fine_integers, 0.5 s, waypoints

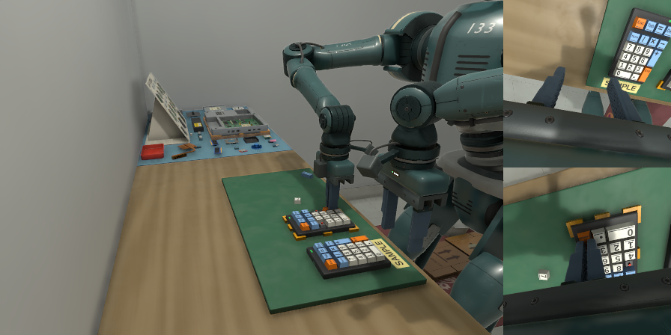R 358 -38 49, 0 0 -100, 1 100 0, 4. L 371 235 135, 0 0 -100, -1 -100 0, 60. Base. Camera 709 652 447, -20 -91 -37, -97 23 -3
35827,-3779,4938,151,31401,76,360,37114,23464,13456,-31404,118,4,6005,0,0,0

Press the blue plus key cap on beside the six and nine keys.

35178,-8007,6239,2654,31328,-5,2460,37172,23470,13450,-31406,121,18,6005,15,8,2
